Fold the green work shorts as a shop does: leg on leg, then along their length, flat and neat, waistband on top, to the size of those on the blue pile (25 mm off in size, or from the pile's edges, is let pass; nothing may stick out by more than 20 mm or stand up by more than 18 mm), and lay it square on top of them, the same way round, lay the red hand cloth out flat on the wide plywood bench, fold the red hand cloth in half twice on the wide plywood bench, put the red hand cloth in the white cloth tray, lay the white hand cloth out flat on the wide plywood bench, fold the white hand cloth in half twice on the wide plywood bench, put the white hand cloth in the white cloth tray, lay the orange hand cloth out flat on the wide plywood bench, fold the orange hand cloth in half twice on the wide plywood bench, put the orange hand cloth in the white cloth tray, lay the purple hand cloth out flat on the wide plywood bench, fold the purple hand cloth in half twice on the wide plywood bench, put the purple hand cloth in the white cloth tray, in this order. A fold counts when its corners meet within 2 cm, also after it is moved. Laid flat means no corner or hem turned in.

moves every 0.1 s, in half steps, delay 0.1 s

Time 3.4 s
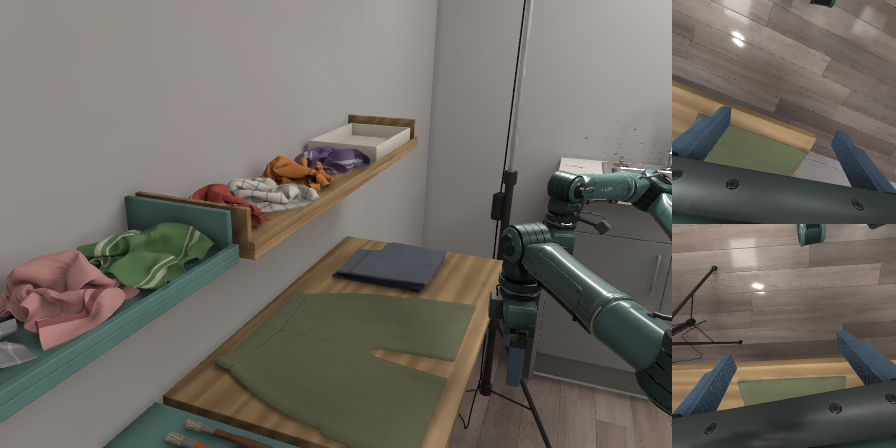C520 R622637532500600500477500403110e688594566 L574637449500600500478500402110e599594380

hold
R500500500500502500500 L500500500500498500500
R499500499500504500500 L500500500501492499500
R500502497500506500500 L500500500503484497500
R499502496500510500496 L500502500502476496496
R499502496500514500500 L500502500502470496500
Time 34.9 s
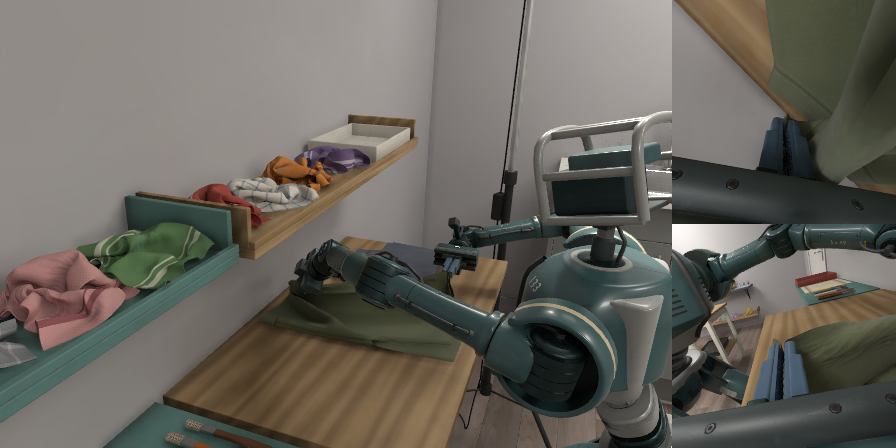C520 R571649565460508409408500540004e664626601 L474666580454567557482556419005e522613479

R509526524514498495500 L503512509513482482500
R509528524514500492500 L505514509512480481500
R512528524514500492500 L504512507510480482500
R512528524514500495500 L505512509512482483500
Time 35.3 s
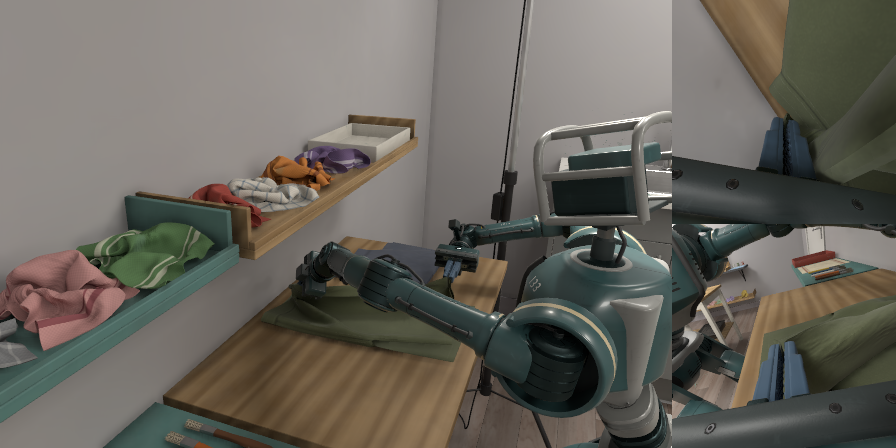C520 R573655570461519410408500540004e664626601 L474669582454568557501565424005e523616481

R509526522514500495500 L503512509512482483500
R508520517510500496500 L501510507507486488500
R505512511506500497500 L501506504506492492500
R503508506503500497500
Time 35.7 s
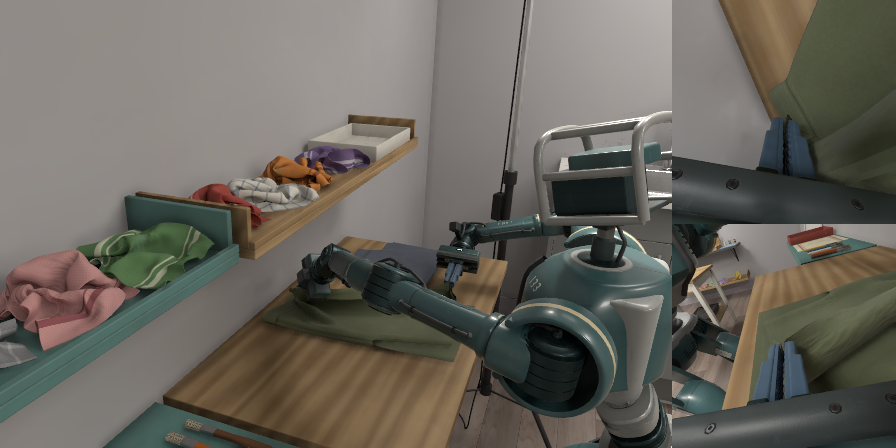C520 R575660575462529412408499540004e665626601 L475671584455569556519569430005e525619483

hold
hold
L500500500500498500511
hold
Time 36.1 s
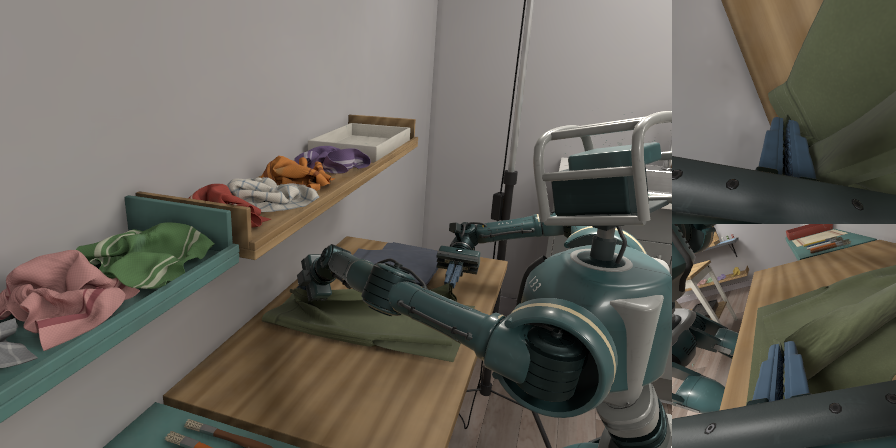C520 R575662576462531413408500540004e664626601 L475672584455569557521570431005e525619483

L500500500
hold
hold
hold
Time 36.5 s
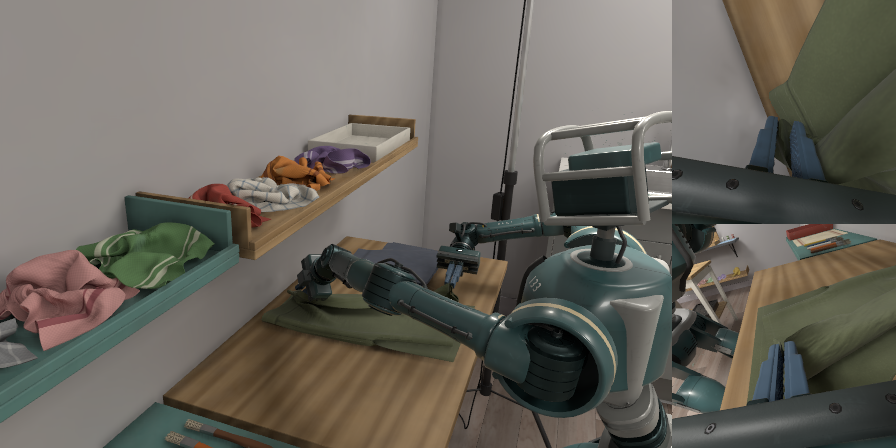C520 R575662576462531413408500540004e664626601 L475672584455569556522570432016e525619484

hold
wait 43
L500500500500500500515
hold
hold
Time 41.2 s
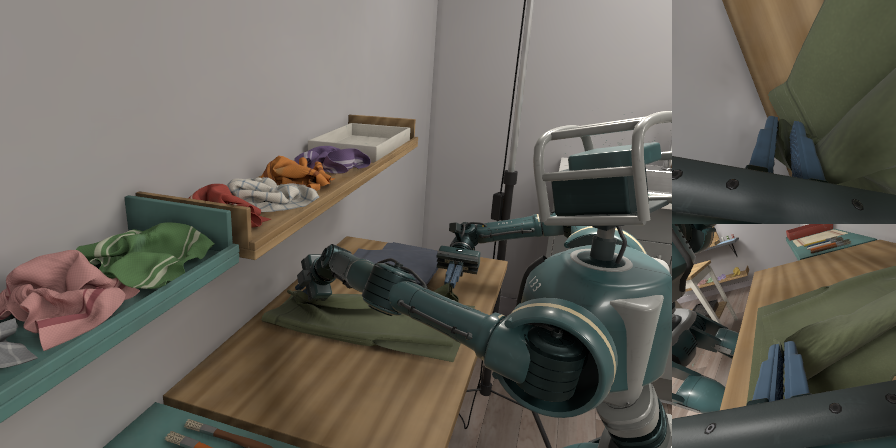C520 R575661576462531413408500540004e664626601 L475672584455569556522570432019e525619484

hold
hold
L501498499
L503496497
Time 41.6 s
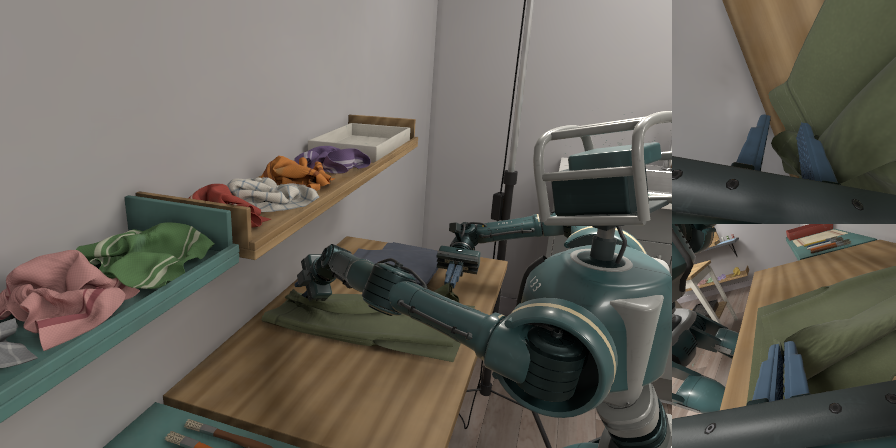C520 R575661576462531413408500540004e664626601 L475672584455569556522570432031e525619484

hold
L501500499499502499503
hold
L500500500500500500500
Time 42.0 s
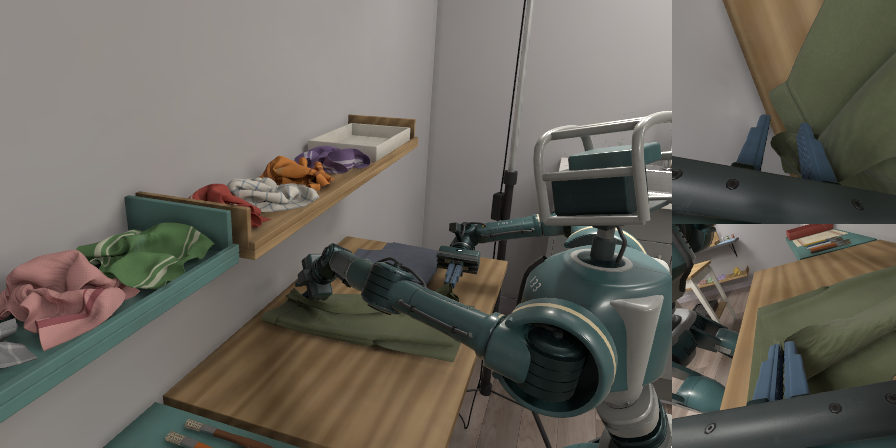C520 R575662576462531413408500540004e664626601 L476671583455569556521569431031e525618483

hold
hold
hold
hold
L504494496
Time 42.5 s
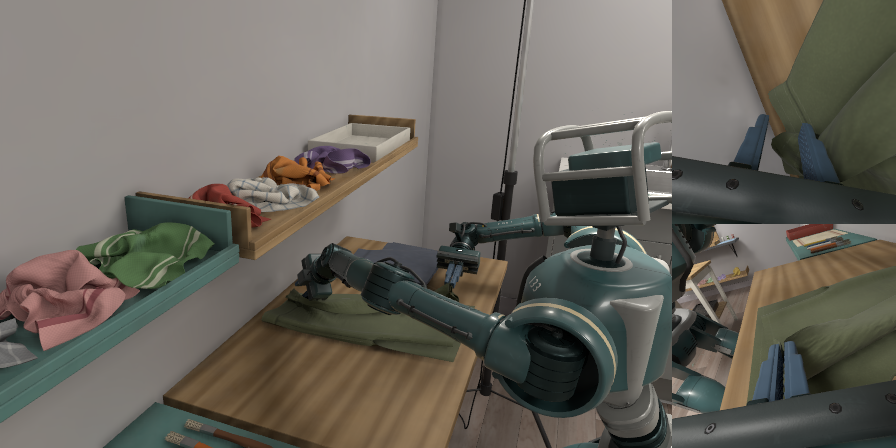C520 R575661576462531413408500540004e664626601 L476671583455569556521569431034e525618483

L507484490
L510470482
L515464478e488450473
Re497492503 L519464474503496497500
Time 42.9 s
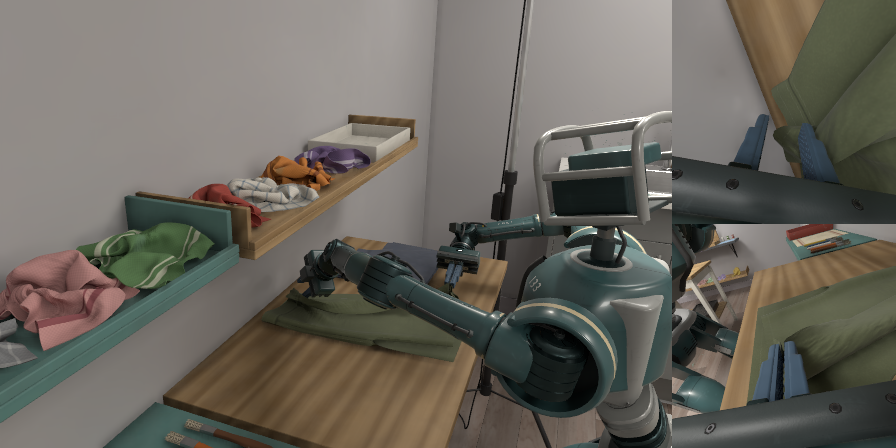C520 R575662576462531413408500540004e664626601 L478667581455569556521570431034e523613480

L522468474504492493503
L519472474507486488500
L519474474512480483504
L519476474515478481500
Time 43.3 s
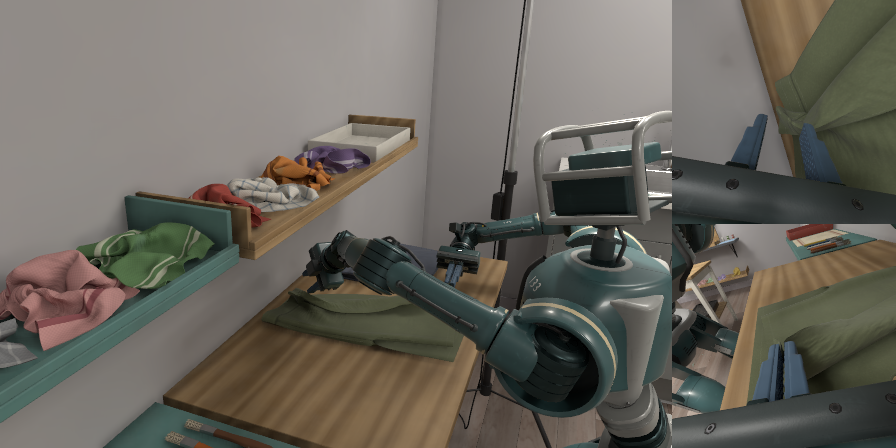C520 R575662576462531413408500540004e664625601 L482660575455569556532571437038e520603474

L518478472515478481500
L519478474515476481500
L519478474515476481504
L519480474515478481500
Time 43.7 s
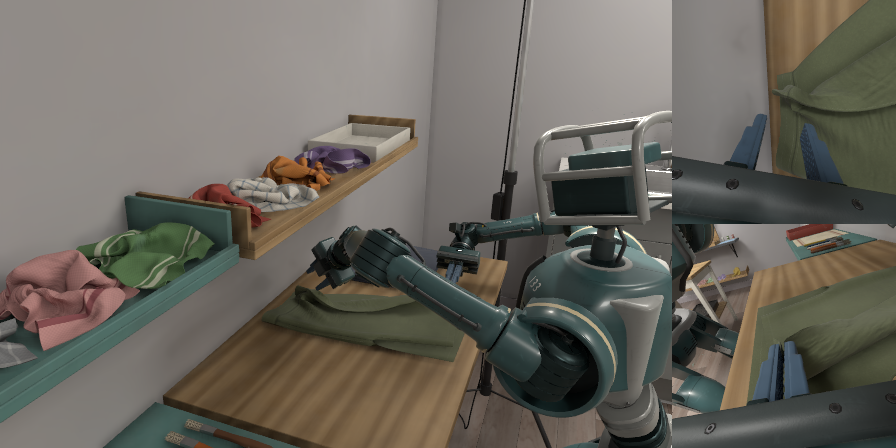C520 R575661576462531413408500540004e664625601 L486654569455569557552572453042e519596467

L518484472513478482500
L518484472513476482500
L518486475515476481505
L516488474515478481500
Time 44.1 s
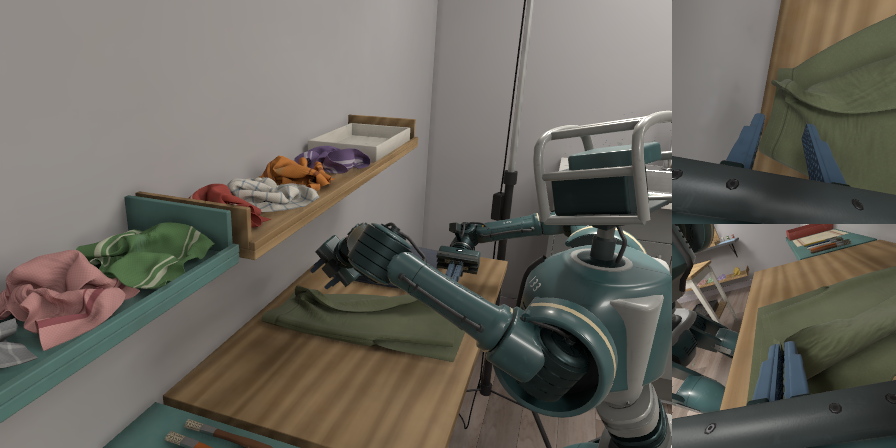C520 R575662576462531413408500540004e664625601 L490651563455569556568568472046e518591461

L516490474513478482500
L516494474513478482500e499486479
L514496476512480483500
L510498482509486486500
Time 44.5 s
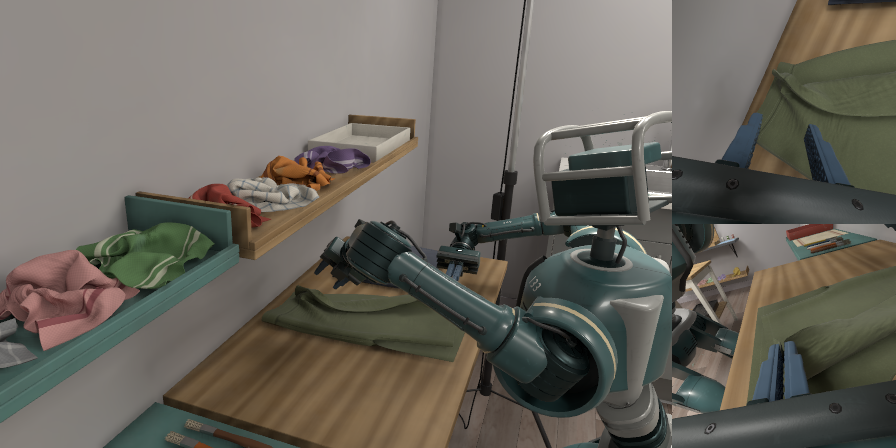C520 R575662576462531413408500540004e664625601 L494649557455569556580559492047e517589455

L507498490506490492503
L504500496
hold
hold
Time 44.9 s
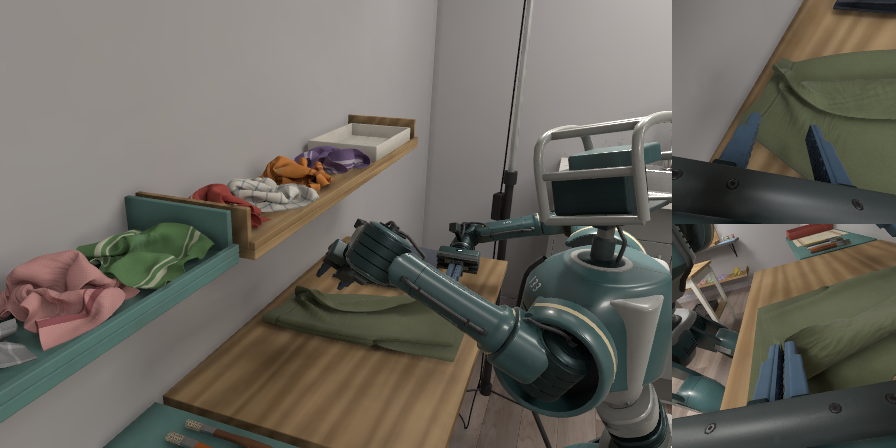C520 R575661576462531413408500540004e664625601 L495648555455569556583555499050e517588453

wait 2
L493506504503500494495
L481514509507498490484
L468526516512496483500
L461534523515496478482
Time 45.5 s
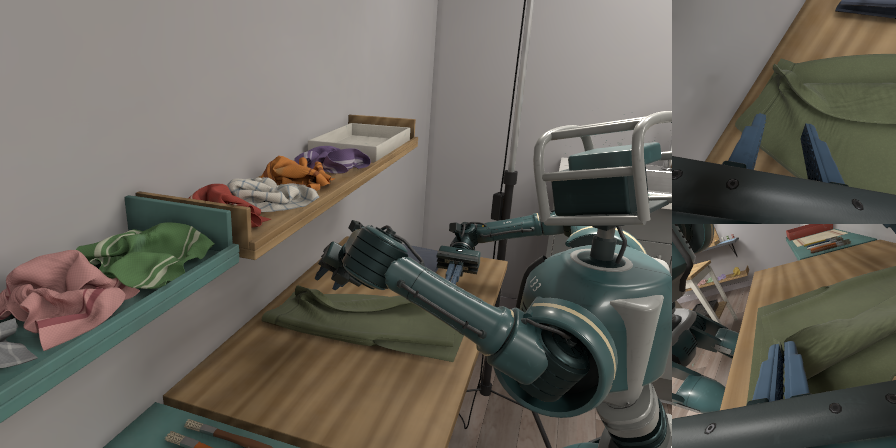C520 R575661576462531413408500540004e664625601 L493651556458570558586551502035e516590453

L458536526518496475500
L461536526519494474484
L470536523519494474500
L478534521519494474487
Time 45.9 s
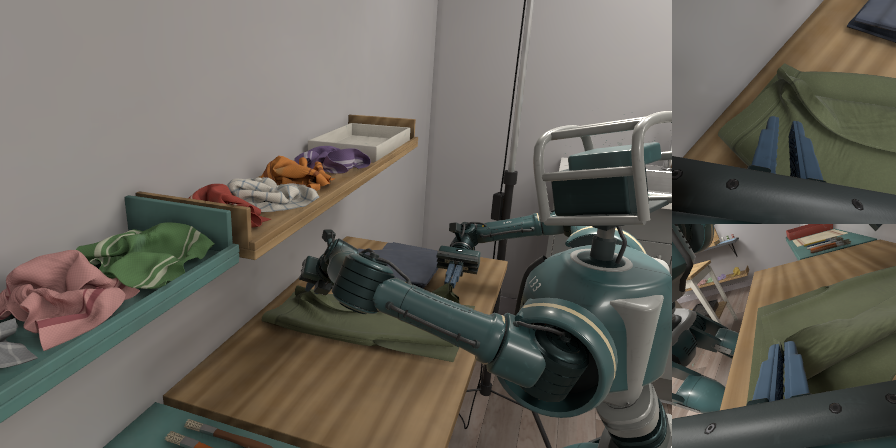C520 R575661576462531413408500540004e664625601 L484659562469569566594532511009e511602454

L487532518519494474500
L494532514516496476500
L504532513510500482500
L509532513509502486500
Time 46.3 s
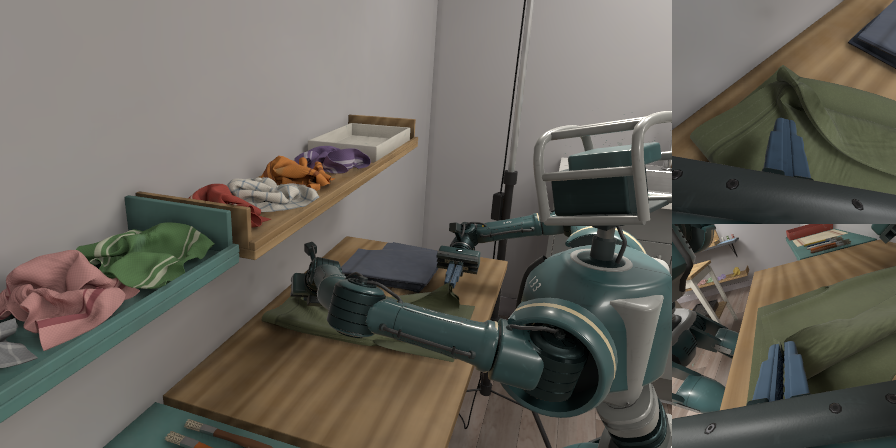C520 R575661576462531413408500540004e664625601 L482666566479564574598512517000e508613454

L512530516507502488500
L515528519506502489500
L516518520505502490500
L516508520503502494500
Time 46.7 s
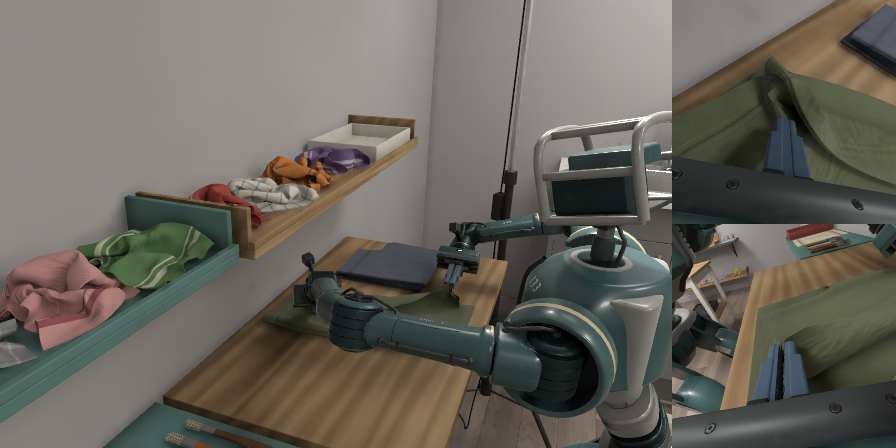C520 R575662576462531413408500540004e664625601 L485673569487562577599502516000e508621455

L518502522
L520502525
L523500525500500500500
L526500525e510490526
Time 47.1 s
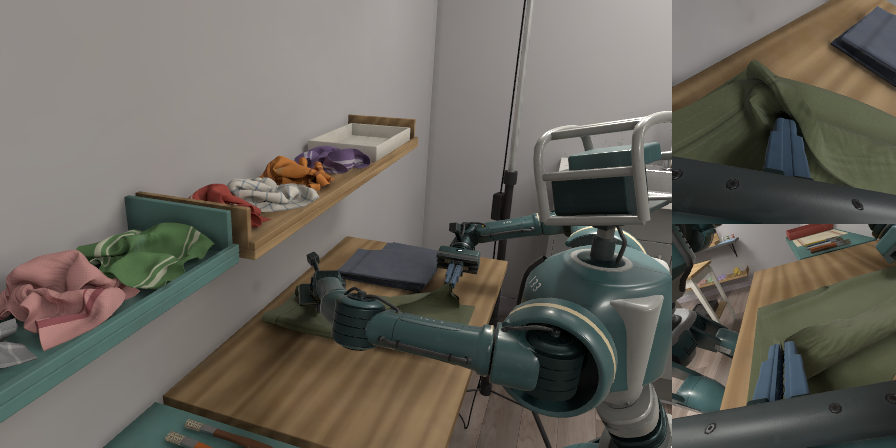C520 R575662576462531413408500540004e664625601 L489674575488562578599500515000e510623460

L526498525e512486524
L528498524e512486522
L530494521
L533490521
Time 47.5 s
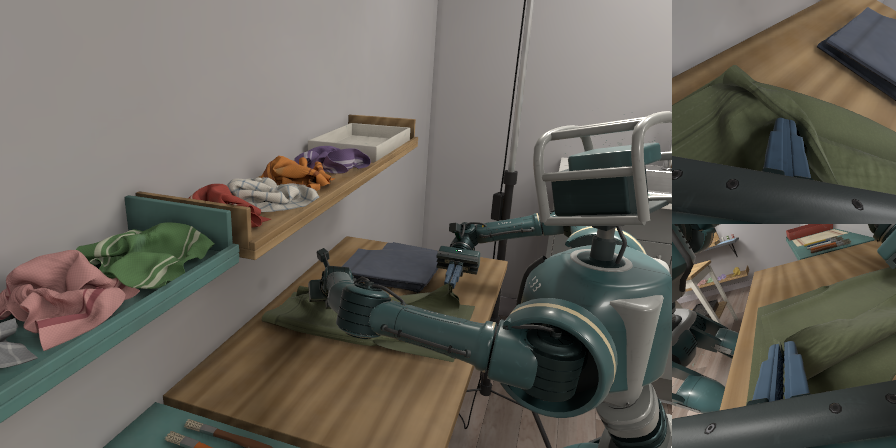C520 R575662576462531413408500540004e664625601 L495673580488562578599500515000e512620465

L536490521
L538490520
L536492518
L536494518
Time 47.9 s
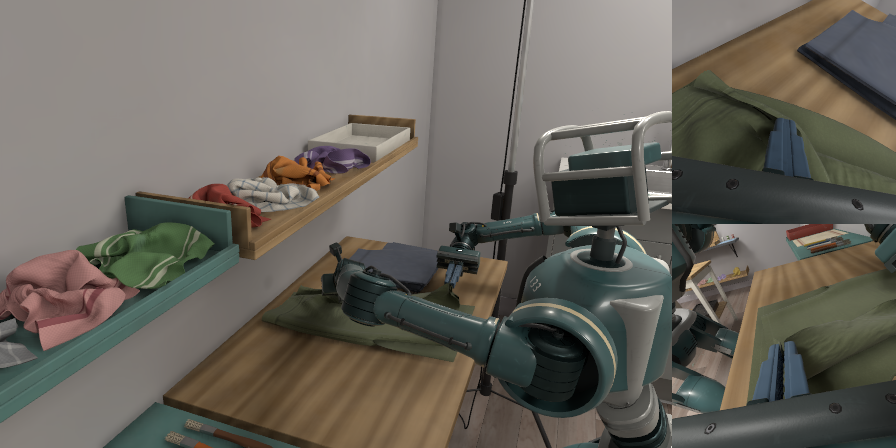C520 R575661576462531413408500540004e664625601 L503671584488562578599500515000e515616469

L539498518
L540496517
L542496516
L543498514
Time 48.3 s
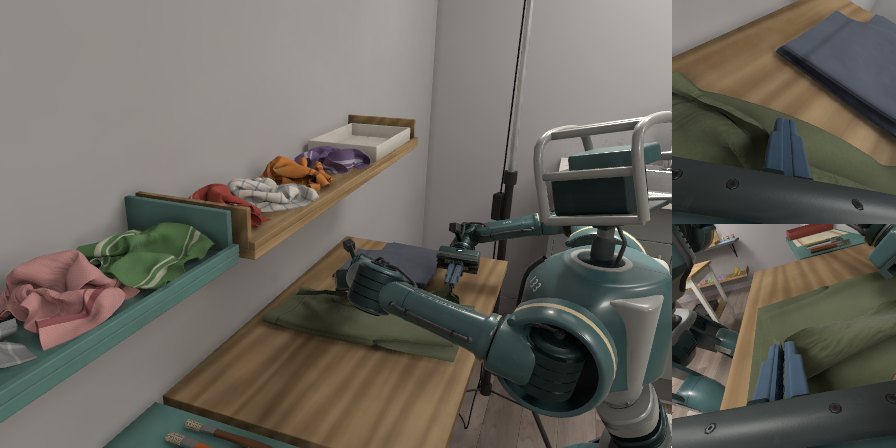C520 R575661576462531413408500540004e664625601 L511670588488561578599500515000e518614474

L543498514
L543498514e516490520
L543498517e519488520
L546498520
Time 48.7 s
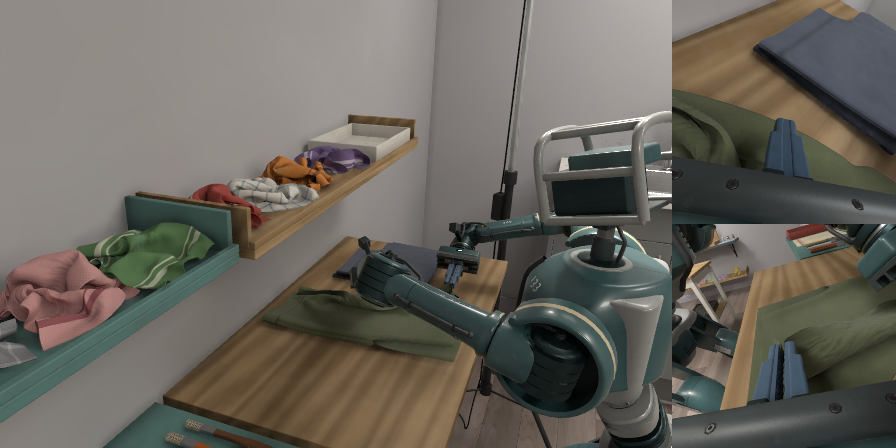C520 R575661576462531413408500540004e664625601 L521669592488561578599500515000e521611478

L549498520
L549500520
L545500518
L538498514
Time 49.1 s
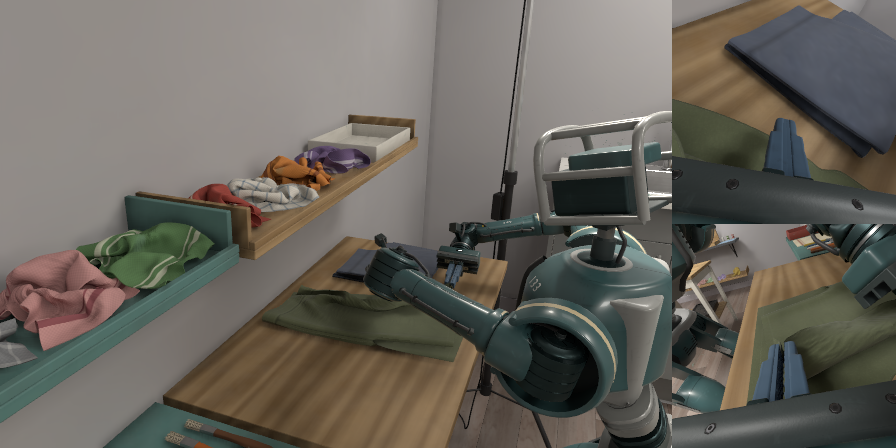C520 R575661576462531413408500540004e664625601 L532669596488561578599500515000e526611483

L527492508
L517482503
L510462502
L507450502
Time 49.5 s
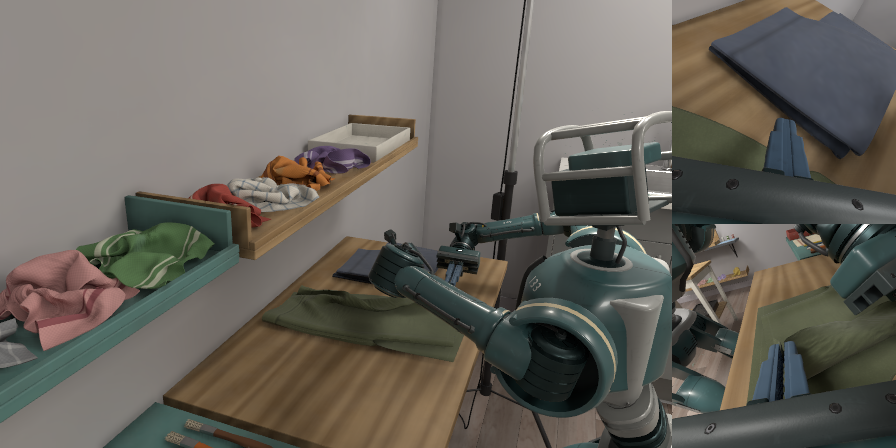C520 R575662576462531413408500540004e664625601 L537666598488561578599500515000e528610485

L503454500e506470497
L500468500
L500486500
hold
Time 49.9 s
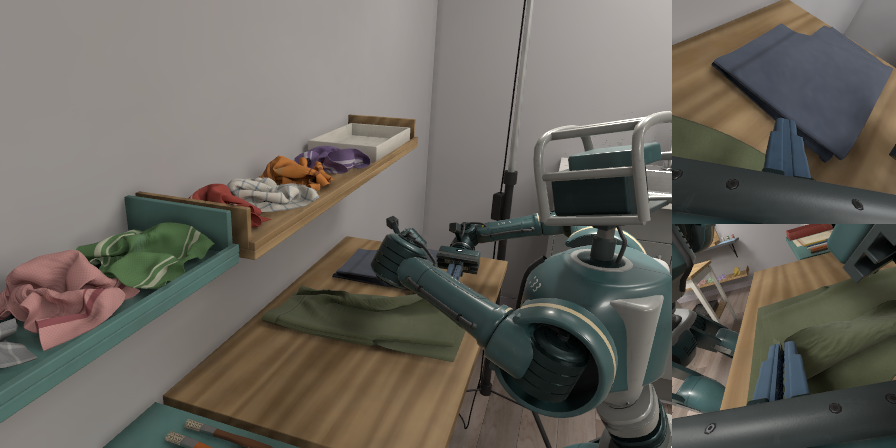C520 R575662576462531413408500540004e664625601 L538658598488561578599500515000e529605484

hold
L495498494499502499510
L489498485496502498500
L481496474494504500500
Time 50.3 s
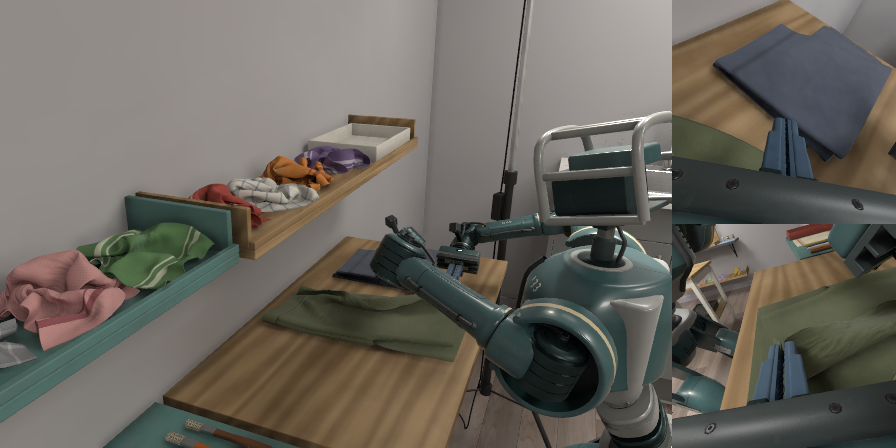C520 R575661576462531413408500540004e664625601 L537657597489562578599500514005e529604484

L473496465492506500506
L467496459492506500500
L467494456492506500507
L468494454490506498500
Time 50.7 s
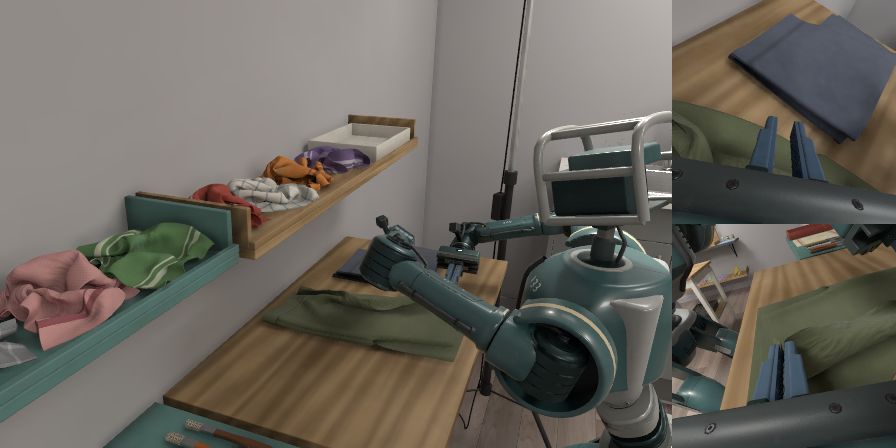C520 R575661576462531413408500540004e664625601 L531656589492567574599500511020e523603477

L466494455490506498507
L466496455490506498500
L467496456489506500506
L467496456489506500500
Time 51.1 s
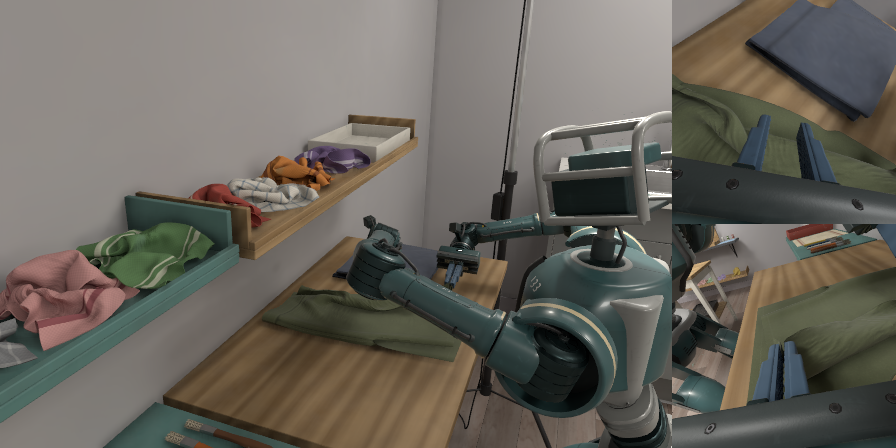C520 R575662576462531413408500540004e664625601 L523655579496572569600500506034e517603469

L472496461492504500500
L478496471493502498500
L486496483496502498500
L493500493497502500500
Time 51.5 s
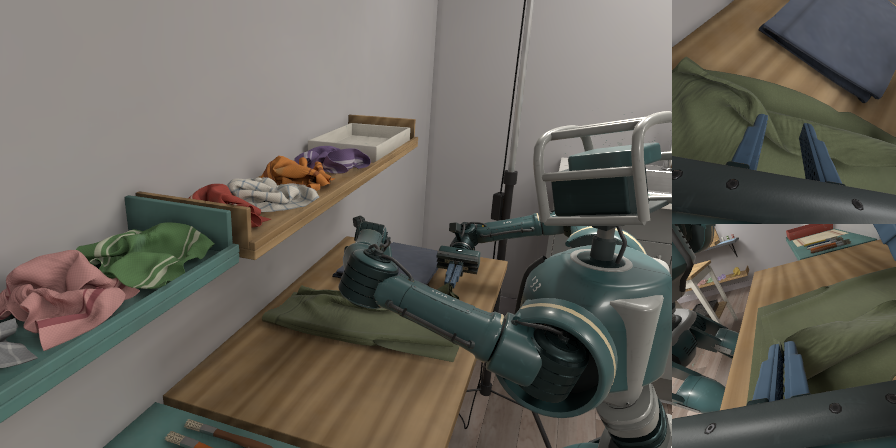C520 R575661576462531413408500540004e664625601 L518654571498576565600499503036e514603462

L499500499499500501503
L500500500e503492500
L500500500500500500500e503492500
hold
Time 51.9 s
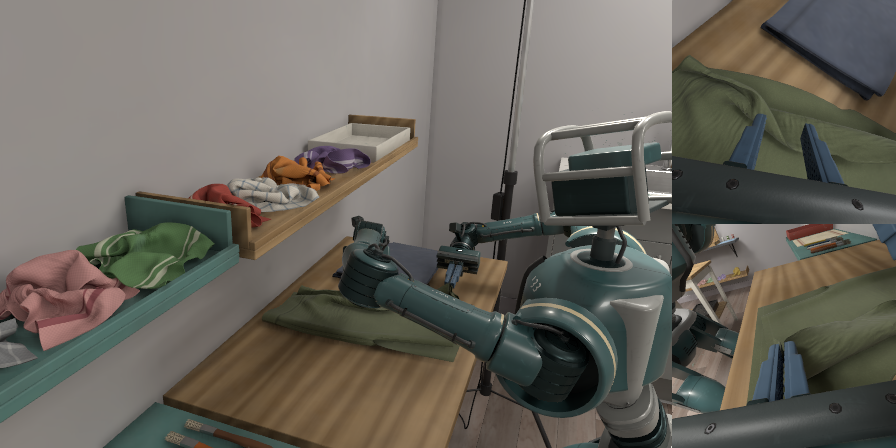C520 R575661576462531413408500540004e664625601 L517654571498577564600500503039e514603461

hold
hold
L501500501500496500500
L500502503500490500497
L501506504497482500500
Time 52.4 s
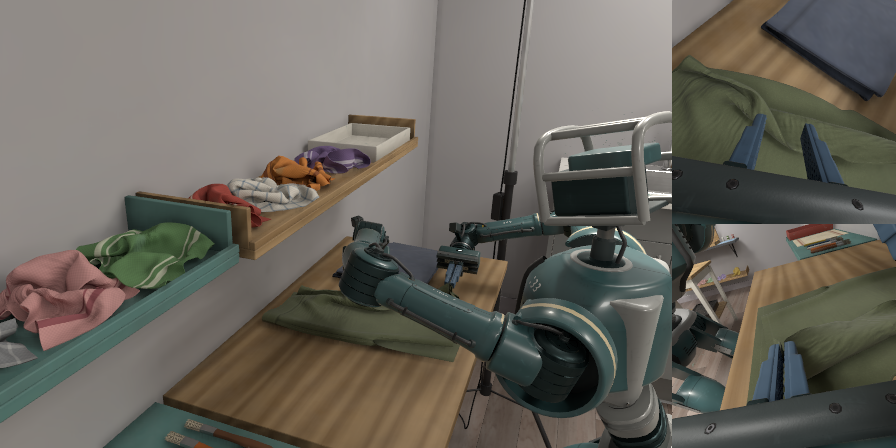C520 R575661576462531413408500540004e664625601 L517654571498577564600499504039e514602461

L503508506497476500500
L503512506497472500500
L501514504496470498500
L501516504496470498500
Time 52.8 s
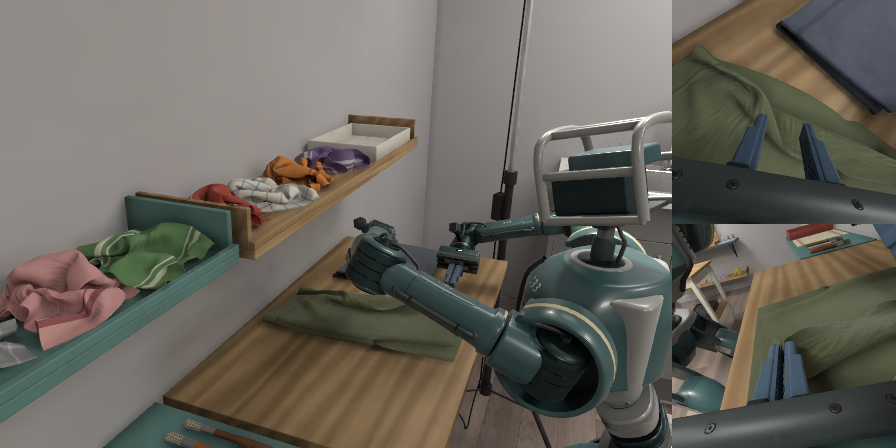C520 R575661576462531413408500540004e664625601 L518656572487578562598499521036e517598465

L501516504497470500500
L500518503497470500500
L499518501499468499497
L500520500497468497500
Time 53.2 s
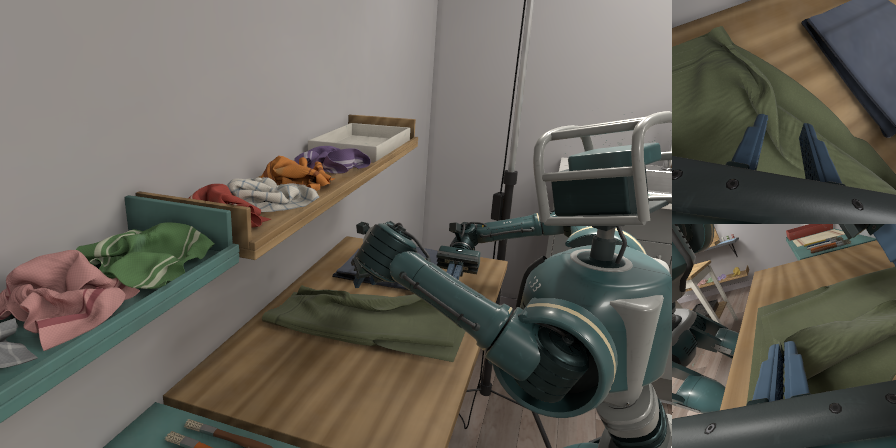C520 R575661576462531413408500540004e664625601 L518659573474579555590500543036e522595471

L500520500496472498500
L499522501497478500500
L499524501499484499500
L500526500
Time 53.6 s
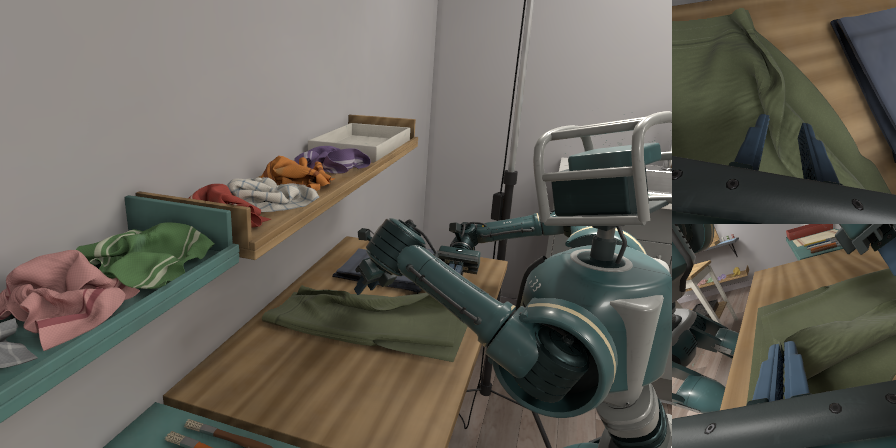C520 R575662576462531413408500540004e664625601 L518664573464581547579500561033e527595477

L500530500
L500530500
L499528501
L499522501
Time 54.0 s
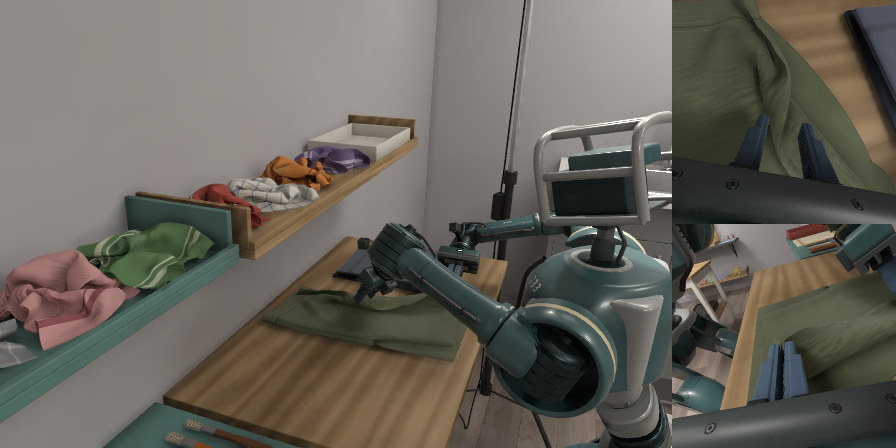C520 R575661576462531413408500540004e664625601 L517670573463581546577499564033e527598479

L499514501
hold
L500502500
hold
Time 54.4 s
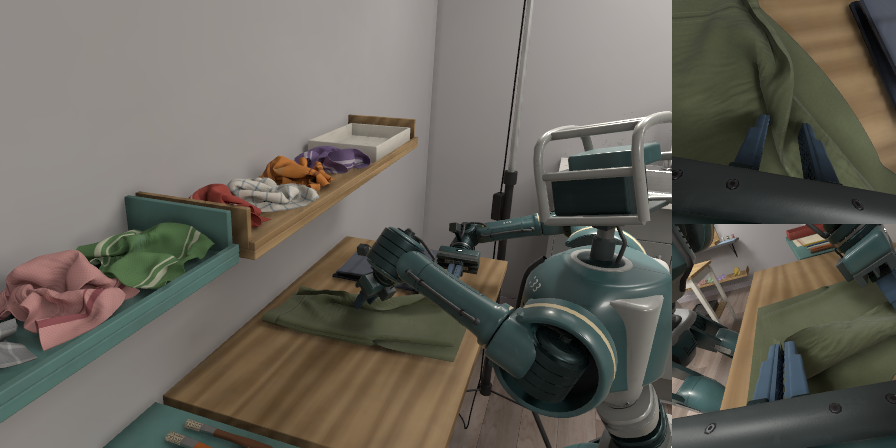C520 R575661576462531413408500540004e664625601 L517674573463581546577499563033e527600480

hold
L500500500500500500492
hold
hold
hold
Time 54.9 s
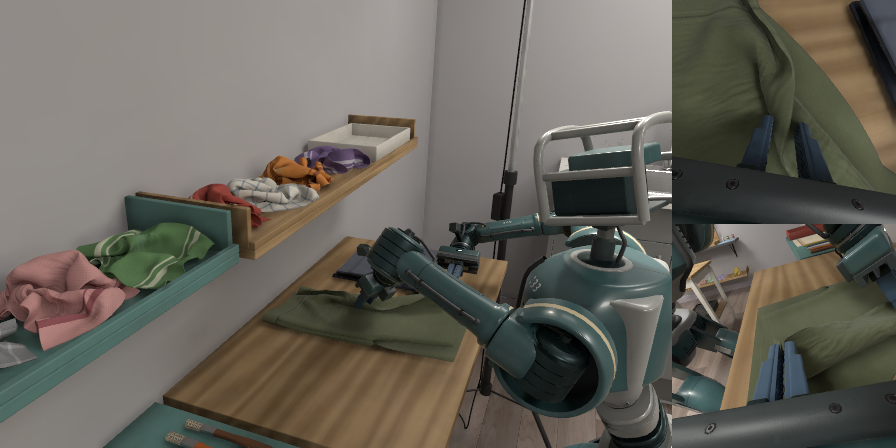C520 R575661576462531413408500540004e664625601 L517674573463581546577499563025e527600480

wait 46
L500500500500500500492
hold
hold
hold
L500500500500500500492
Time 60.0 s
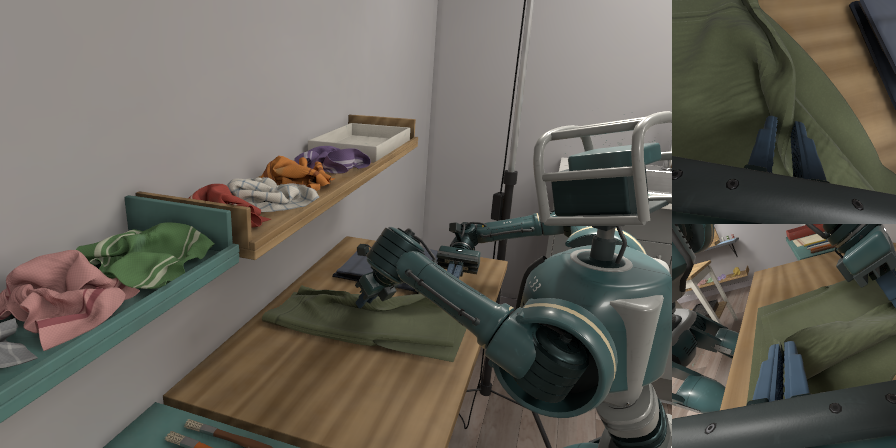C520 R575661576462531413408500540004e664625601 L517674573463581546577499563017e527600480

hold
hold
hold
L500500500500500500495
hold
